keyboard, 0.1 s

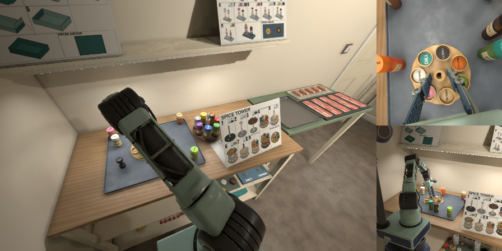R -264 668 570, 23 96 13, 51 0 -86, 47. Base. Head -20 43. Camera 1577, 0 68 73, 100 0 0

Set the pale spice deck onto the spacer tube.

> f1
